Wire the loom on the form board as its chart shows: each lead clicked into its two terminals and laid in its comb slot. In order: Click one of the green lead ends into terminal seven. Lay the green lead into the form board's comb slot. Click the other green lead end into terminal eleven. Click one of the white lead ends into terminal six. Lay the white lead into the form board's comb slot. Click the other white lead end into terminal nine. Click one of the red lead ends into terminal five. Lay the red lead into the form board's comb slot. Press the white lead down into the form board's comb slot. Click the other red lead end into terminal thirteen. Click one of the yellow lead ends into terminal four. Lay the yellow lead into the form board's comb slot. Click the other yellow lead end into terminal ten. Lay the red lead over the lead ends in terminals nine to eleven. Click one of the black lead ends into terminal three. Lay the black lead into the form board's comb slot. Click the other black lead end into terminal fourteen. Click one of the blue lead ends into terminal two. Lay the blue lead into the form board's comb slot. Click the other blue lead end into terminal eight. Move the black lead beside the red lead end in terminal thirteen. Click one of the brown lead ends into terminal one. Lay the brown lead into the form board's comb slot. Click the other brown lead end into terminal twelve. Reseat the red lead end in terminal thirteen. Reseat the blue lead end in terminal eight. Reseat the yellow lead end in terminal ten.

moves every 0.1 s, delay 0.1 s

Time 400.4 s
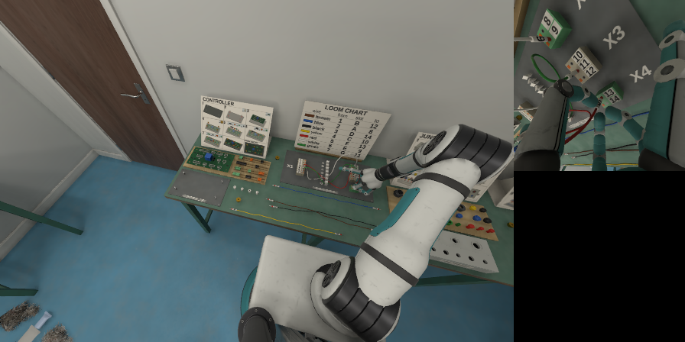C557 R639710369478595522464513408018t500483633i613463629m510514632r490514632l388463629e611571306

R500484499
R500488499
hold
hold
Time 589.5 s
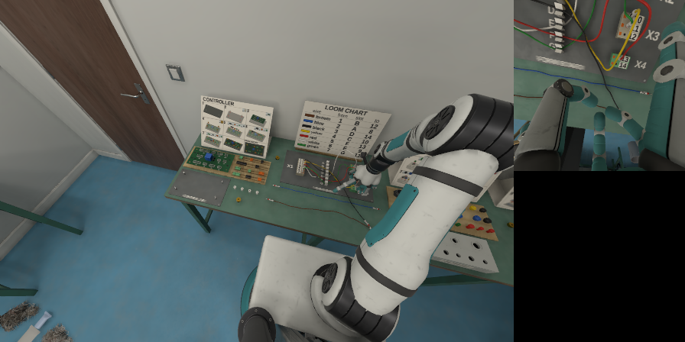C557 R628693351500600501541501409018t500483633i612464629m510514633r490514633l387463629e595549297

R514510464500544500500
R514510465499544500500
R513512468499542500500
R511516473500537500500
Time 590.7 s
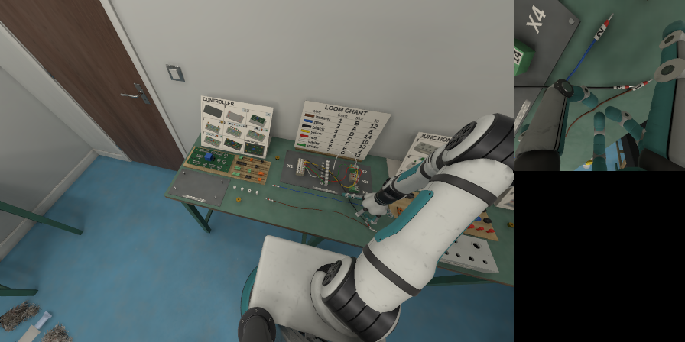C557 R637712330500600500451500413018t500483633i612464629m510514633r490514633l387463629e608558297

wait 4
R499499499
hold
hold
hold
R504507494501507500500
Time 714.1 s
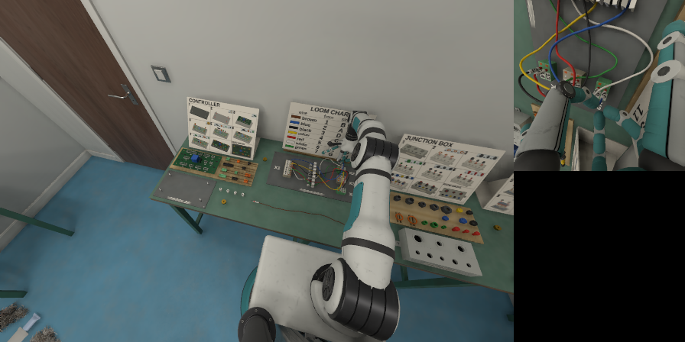C557 R627699400505596474582511557016t500484633i612463630m509513633r491513632l388463629e592599328

R493464492506490501500
R488468489509485502500
R481475485510482504500
R475480482511481505500
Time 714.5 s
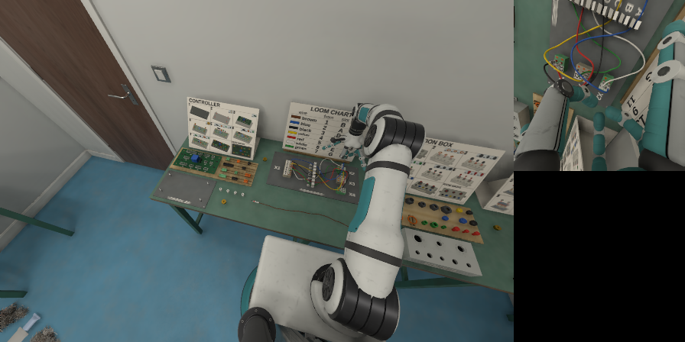C557 R622688396506599486569506572018t500483633i612463629m510514633r490513633l388463629e589575321

R468486480512479506500
R470492482510482506500
R484496489505491503500
hold
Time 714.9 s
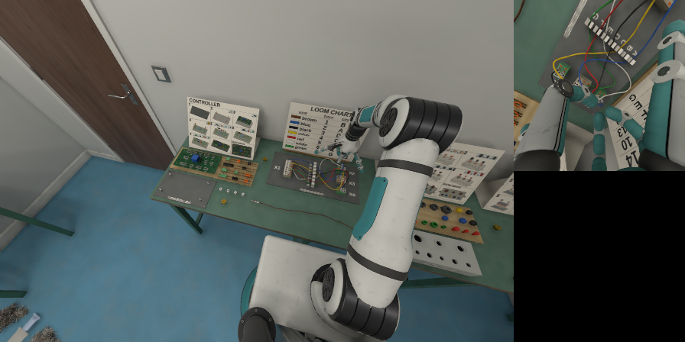C557 R611683391501600501549499587018t500483633i612463629m510514633r490513633l388463629e585559313

hold
hold
hold
R517500487500514501500
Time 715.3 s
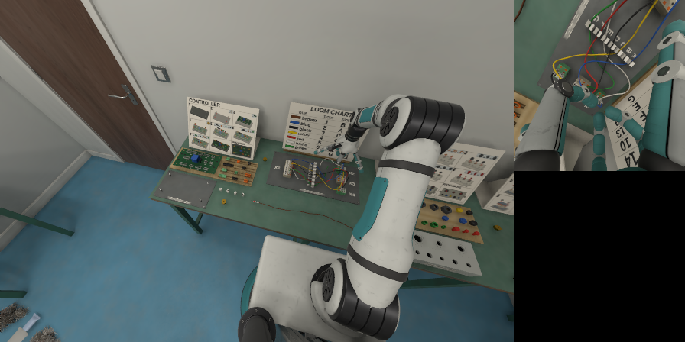C557 R611684390501600500550500587018t500483633i612463629m510514633r490513633l388463629e584560313

R534502476500528501500
R543503471500534501500
R542503471500535500500
R541504471500535500500
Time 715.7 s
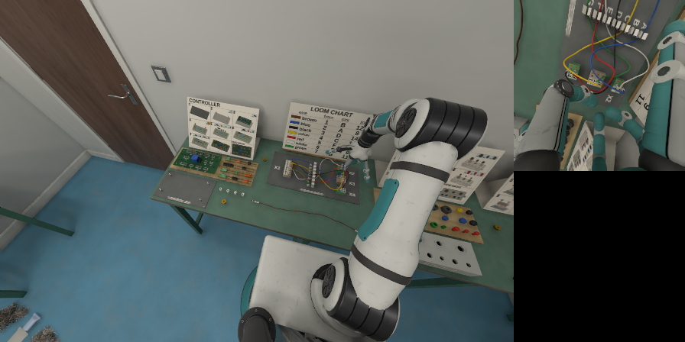C557 R629685378499600500587500550018t500483633i613463629m510514633r490513633l388463629e592558308

R538503473500532500500
R524502483500520500500
R508500494
hold
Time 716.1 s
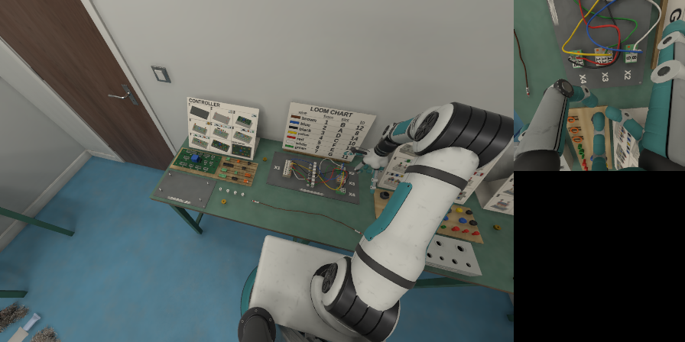C557 R637687373499600501596501527018t500483633i613463629m510514633r490513633l388463629e597558306

hold
hold
R502506496500514500500t500502500m499499500r501499500
R504514494500528500500t500505500m497496500r503496500
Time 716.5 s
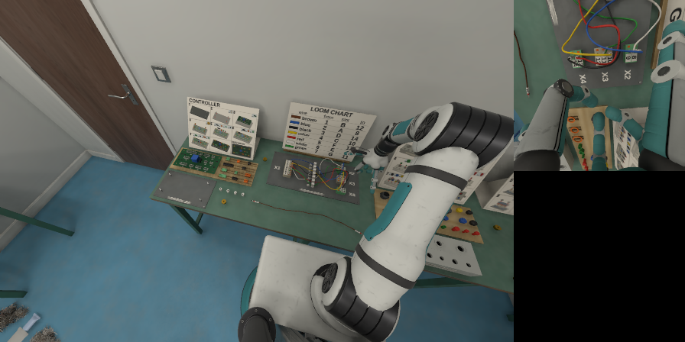C557 R638687373499600500598501520017t500484633i613463629m510514633r490513633l388463629e598559306

R505518494500533499500t500505500
R505517495500533499500t500505500m497496500r503496500
R504517495500533500500t500505500m497496500r503496500
R502517496500531500500t500505500m497496500r503496500
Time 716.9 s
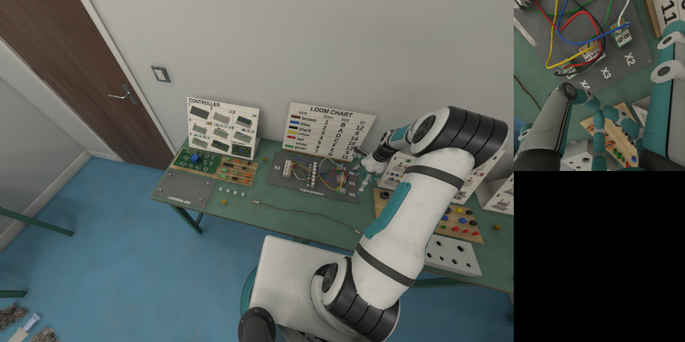C557 R640695371500600500596500471006t500490633i613463629m507509633r493509633l388463629e600563308

R498521497500521500500t500505500m496495500r504495500
R494523499500511500500t500504500m495495501r505495501
R490522500t500504497i499500501m496496496r504497496l501501501
R487518502t500510492i497501503m493492491r508492491l505502504
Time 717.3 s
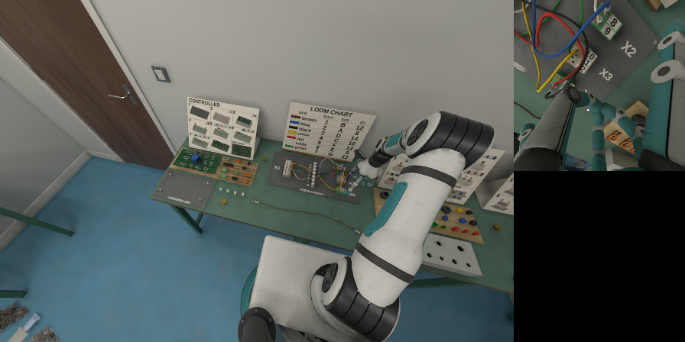C557 R638705370500600499587500451000t500494634i613463629m506506636r494505636l388463630e601568311

R484512503t500515487i494502505m490488486r511489487l506502505
R481506503t500515487i493502506m489488487r512488487l506502505
R480502504i494502505m489488487l506502505
R481500504i494502505l506502505
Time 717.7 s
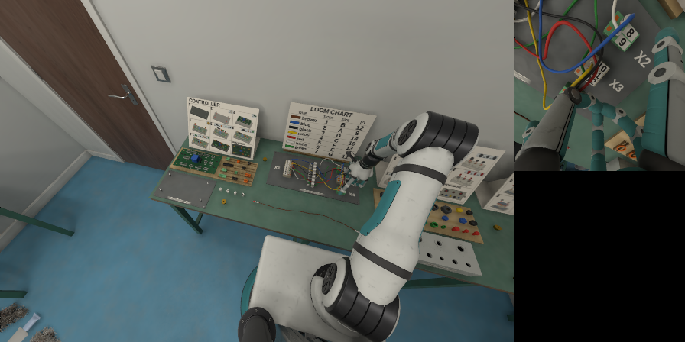C557 R629709372500600500587500451000t500496633i605466636m506505634r494504634l396466636e598569313

R481500504i494502505l506502504
R481500504l506502504
R482500504l506502504
R482500504l507502504
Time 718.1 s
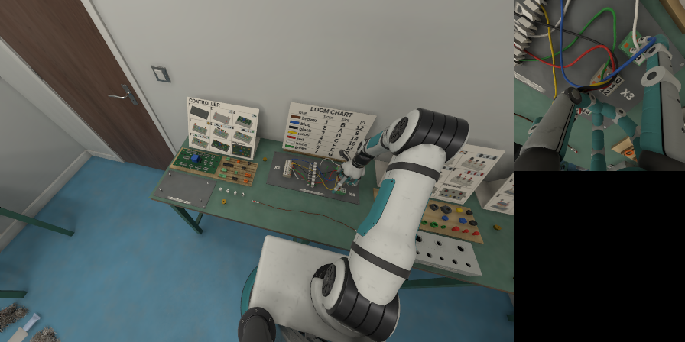C557 R622709374500600500587500451000t500496633i602469639m506505634r494504634l402468641e594568315

R482501504l506502504
R481501504l505502502
R481503504l503501501
R480504504l502501501
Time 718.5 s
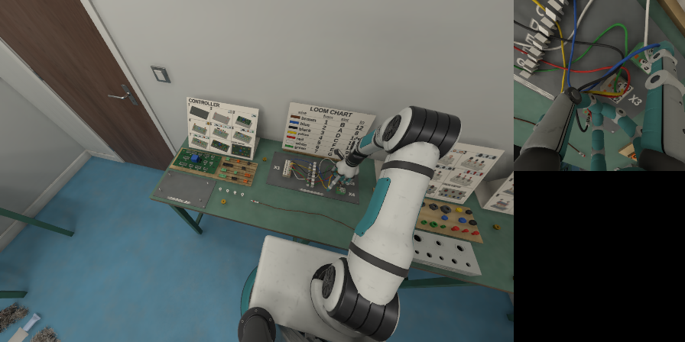C557 R616710376500600501586500449000t500496633i604479639m506505634r494504634l409470644e591568316

R481506503l502501501
R482508503
R482510503
R483512502
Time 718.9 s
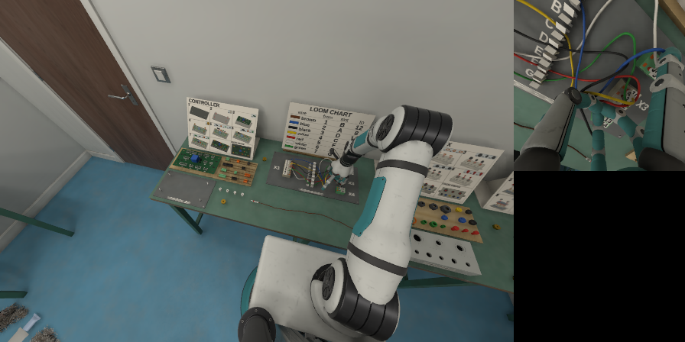C557 R611711378501600502584500446000t500496633i608487637m506505634r494505634l411471645e588568318

R485514501
R486515501
R485516500496492501500
R491512502
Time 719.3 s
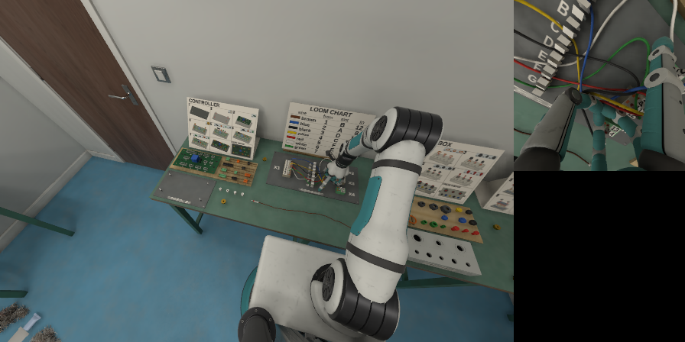C557 R608715378501600500586500449000t500497633i601468640m506505634r495506634l411471645e587571320

R494510501
R495508501
hold
hold
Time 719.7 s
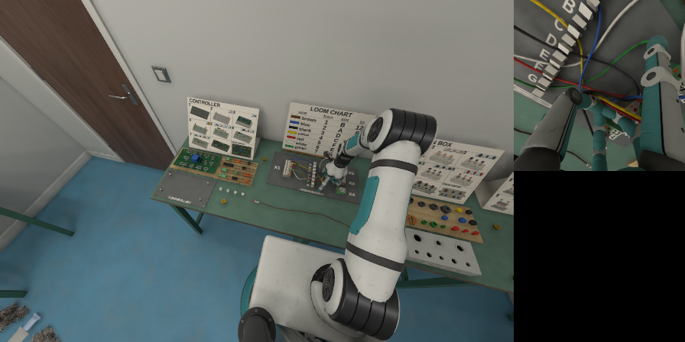C557 R608716378501600499588498452000t500497633i600468640m506506634r496506634l411471645e587572321

hold
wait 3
R500501500
R503495499
R505492498
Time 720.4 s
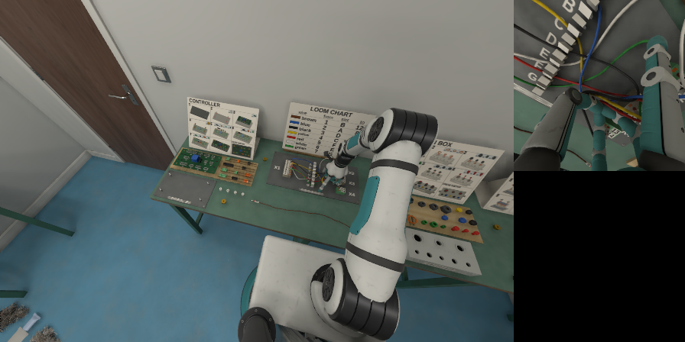C557 R609714378501600499588499452000t500497633i600468640m506505634r495505634l411471645e588571320

R507488497
R508482496
R509477496
R508472497
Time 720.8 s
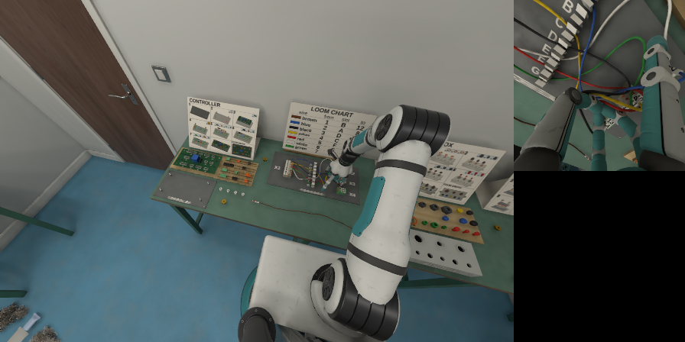C557 R612707376500600500587500452000t500496633i600468640m506505634r495505634l411471645e588566316

R507469498
R506465499500498500500
R506465500500494500500
R507472502500482500500
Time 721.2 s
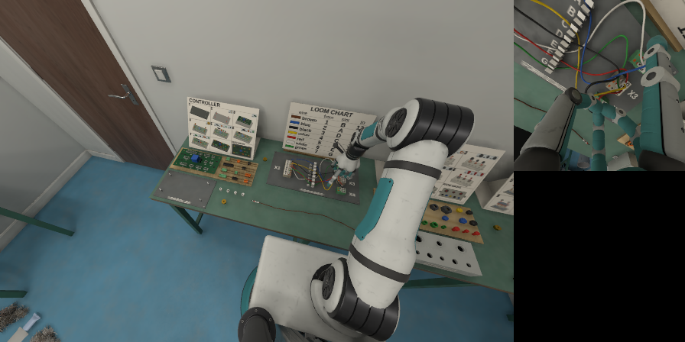C557 R614694377500600500589500455000t500496633i600468640m506505634r495505634l411471645e588558310

R507481502500469500500
R507485503499463500500t500513487r510488488
R506486503500464500500
R504492501500477500500l499499500
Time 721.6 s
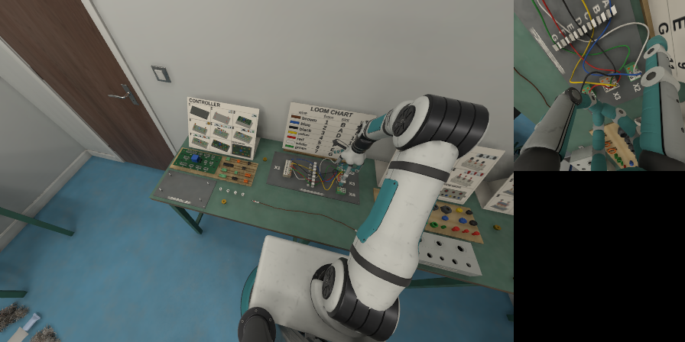C557 R617686378500600500600500508000t500496633i600468640m506505634r495505634l411471645e588556308

R502497499
hold
hold
Rl500500499
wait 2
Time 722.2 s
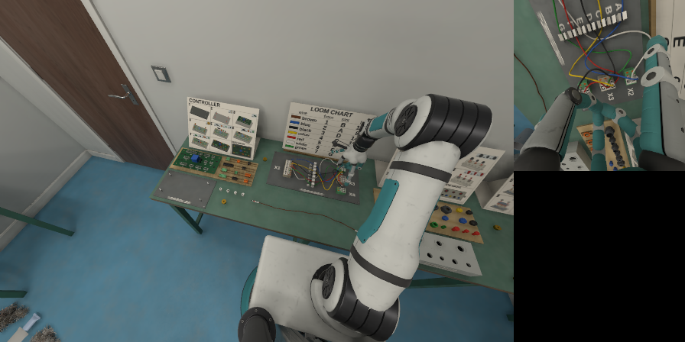C557 R618686378501600500599499510000t500496633i600468640m506505634r495505634l410471645e588555308

hold
hold
R500499499l500500501
hold
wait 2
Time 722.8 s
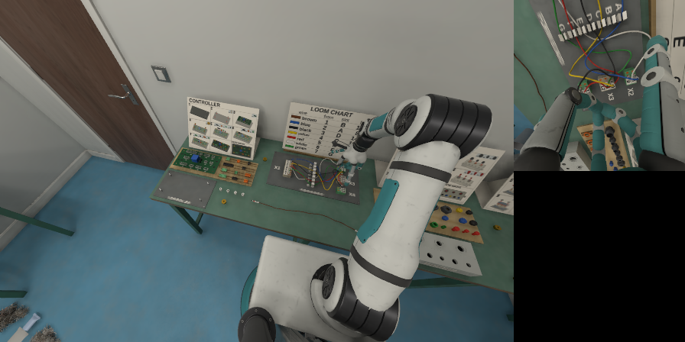C557 R617686378501600500600499510000t500496633i600468640m506505634r495505634l410470645e588555308

hold
Rl500500499
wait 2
R486499496500489501500i501500500m489489488l499500500
R471499493500479501500t500506492i504499497m493494492r506494492l493498497
R465499492500475500500t500495497i509497493m500503496r500503496l484495491
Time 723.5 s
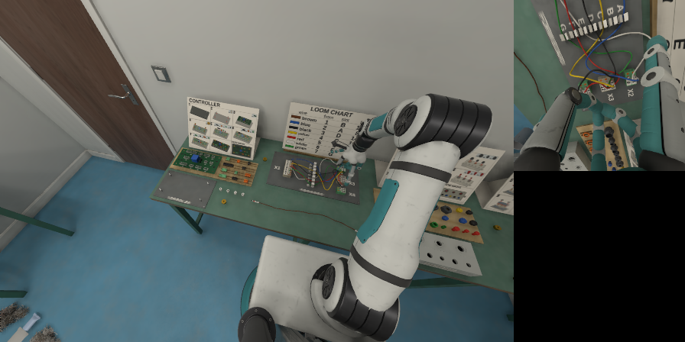C557 R611686377500600500597500525000t500496633i601467640m506505634r494505634l408470644e585554307

R465499493500475500500t500488500m504508499r496508499l487496492
R465500492500476500500t500489501i506498495m504508500r496508500l488496491
R468499493500477501500t500492502i504499496l492498494
R481499495500486501500i505498496l493498493
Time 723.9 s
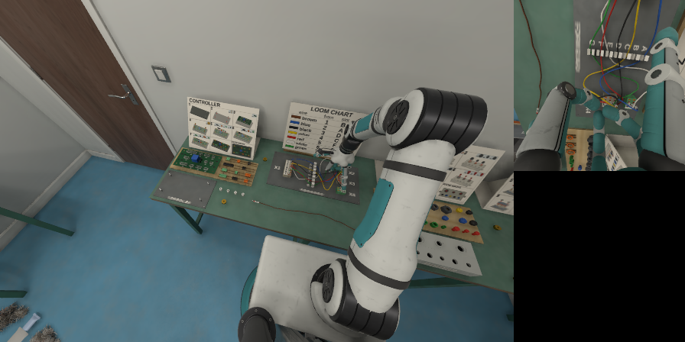C557 R598686374500600500584500554014t500485632i608465634m509512632r491512632l393465634e578550306

R494499498
Ri503499497m500501500l496499496
R501499499500500500500l498499498
R501499499i501500499
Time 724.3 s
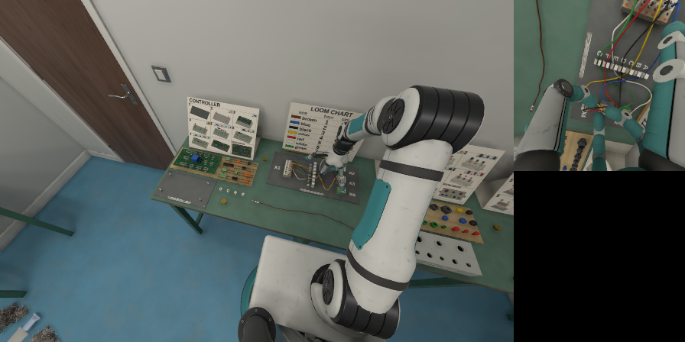C557 R595686374500600500579500561018t500483633i612464630m510514633r490513632l390465632e577550306

Rl498499498
R497500497l496499496
R480502491500498500500
R462504484500496500500
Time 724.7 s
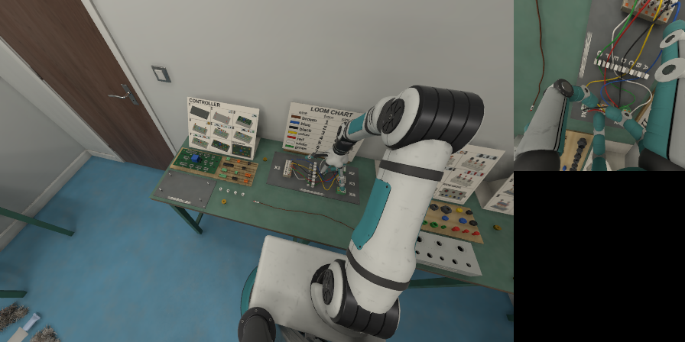C557 R594686373500600500579500561018t500483633i612464629m510514633r490513632l390465632e576549305

R453505481500494500500
R452505481500492501500
R452506481500490501500
R452506480500489500500
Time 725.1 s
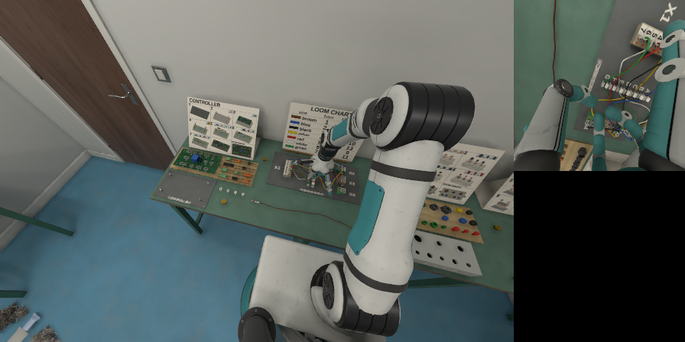C557 R574689366500600500572500569018t500483633i613464629m510514633r490513632l390465632e567546303

R452506480500490500500
R453506481500490501500
R453505481500490501500
R453506480500490501500
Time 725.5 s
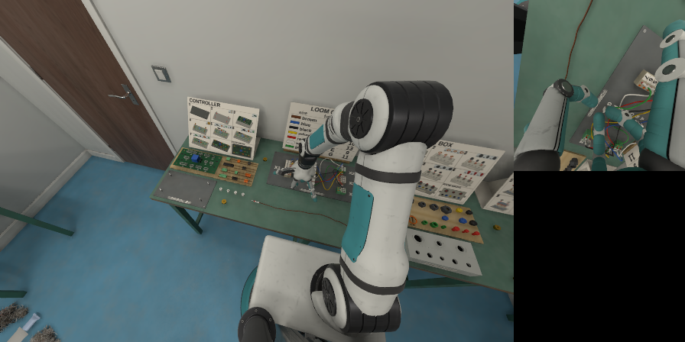C557 R553692358500600500561500580018t500483633i613464629m510514633r490513632l390465632e556544301

R454508481501490501500
R456511481500490501500
R460516484500490501500
R466521486500491501500
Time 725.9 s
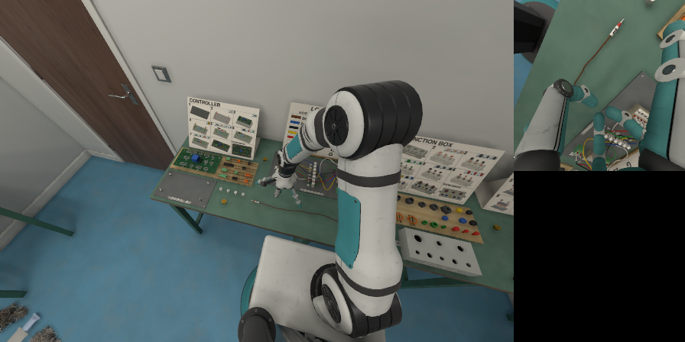C557 R533696350500600500548500588018t500483633i613464629m510514633r490513632l390465632e546546301

R470525487500491501500
R473526488500492501500
R480524491500494501500
R488520495500496501500
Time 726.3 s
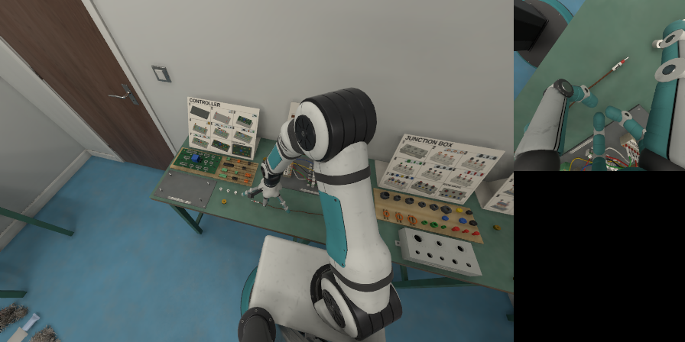C557 R521708345500600500537500593018t500483633i613464629m510514633r490513632l390465632e537553306

R495512497
hold
hold
hold
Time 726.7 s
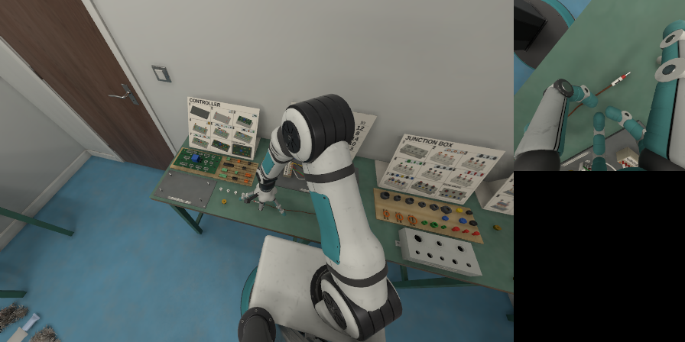C557 R518712344500600500534500594018t500483633i613464629m510514633r490513632l390465632e535555307

hold
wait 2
R501499500
hold
R501499499
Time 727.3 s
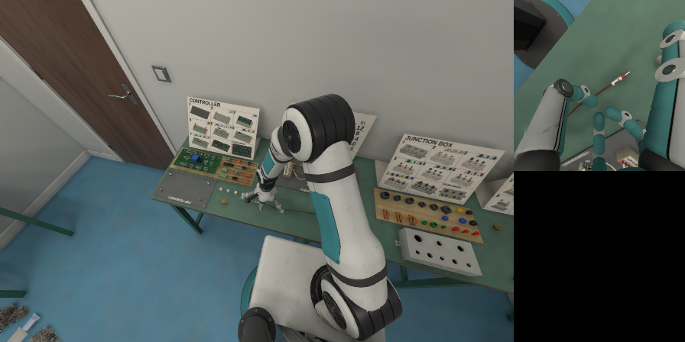C557 R519712344499600500534501594018t500483633i613464629m510514633r490513632l390465632e535556308

hold
R500500499
R492507502
R484513506501500499500
R481516507
R483515506
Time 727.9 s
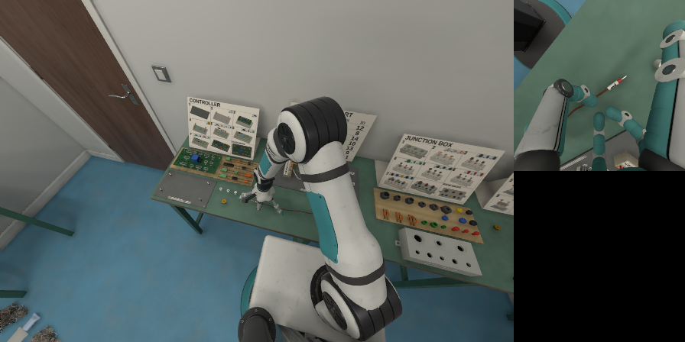C557 R514716346500600500534500594018t500483633i613464629m510514633r490513632l390465632e531561310

R489512504
R494510502
R498509500
R500509499
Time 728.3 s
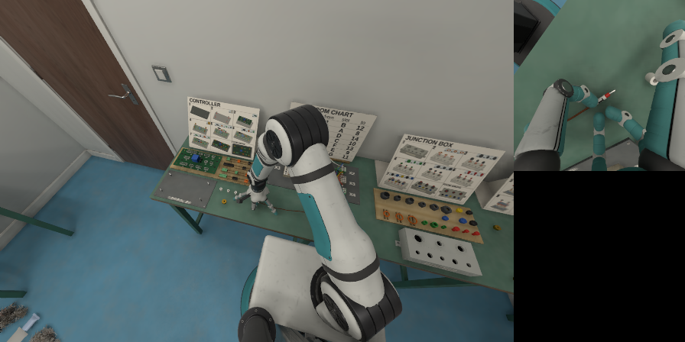C557 R509722348501600500534500594018t500483633i613464629m510514633r490513632l390465632e528566312

R500507499
R500505499
R501503499
R501502499
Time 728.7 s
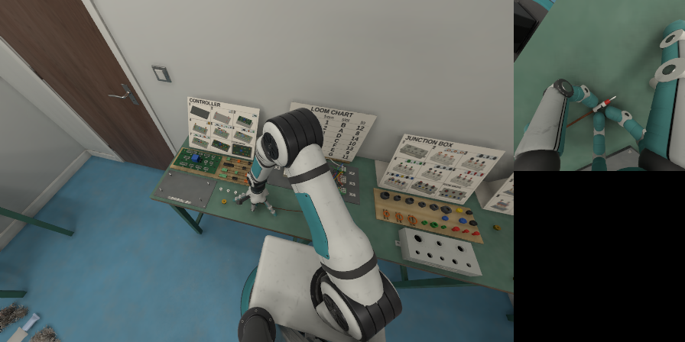C557 R509725348500600500534500594018t500483633i613464629m510514633r490513632l390465632e527568314

hold
hold
Rt500503500m498497500r502498500l497499497
Rt500505500m497496500r503497500
Rr503497500
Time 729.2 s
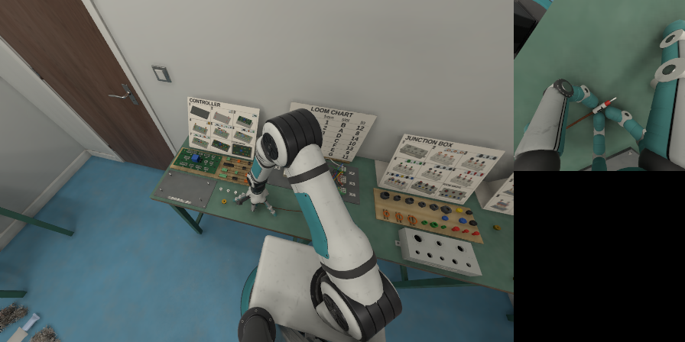C557 R509725348500600501534499594013t500486632i613464629m509512632r491512632l390465632e527568314

Rt500504500m497496500r503496500
Rt500504500m497496500r503496500
Rt500504500
Rt500499500m497496500
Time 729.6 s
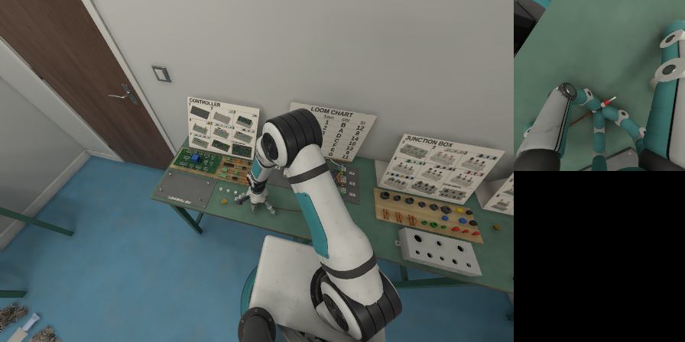C557 R509725348500600501534499594005t500490633i613464629m507508633r493509633l390465632e527568314

R501499498t500501499m499499499r501499499
R501496498t500503498i497501503m498498498r502498498l499499499
R501492498t500504497i495502504m498498497r503498497l503501502
R501489499i494502505l505501504
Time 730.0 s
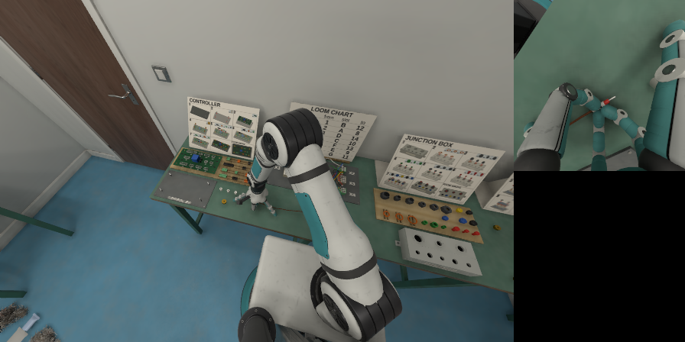C557 R509724348500600500534499594004t500490632i611464630m507508633r493508633l390464632e528567313

R502485500500502500500t500503498i494502505r503497497l505502504
R503478501500506500500i494502505l506502505
R505469503499513499500i494502504l506502505
R507463504499523499500i494502504
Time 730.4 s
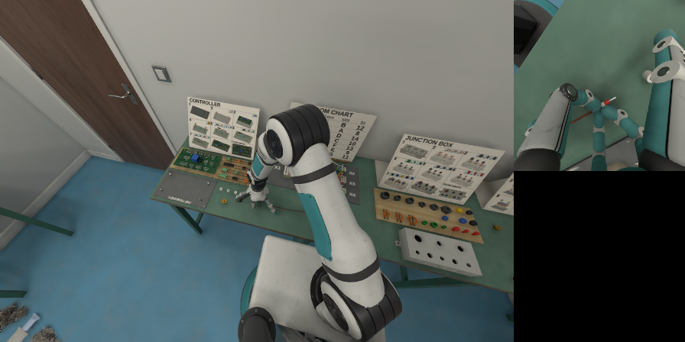C557 R510717349500600500540500592004t500491632i604466636m507508633r493508633l396466637e531560309

R511464507498530499500i493502504l501500500
R516470512498532499500
R522480518498533499500i496501503
R529490523498533499500i497501502
